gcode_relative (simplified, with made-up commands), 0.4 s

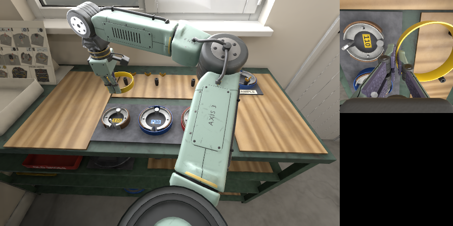R 689 240 122, 8 0 -100, 100 0 8, 3. Base. Camera 235 3 493, 67 3 -74, 4 -100 0

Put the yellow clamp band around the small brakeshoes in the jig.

G91 G1 X-102.6 Y-2.6 Z-1.2 A0.1 B-1.7 C-0.1 S0.1
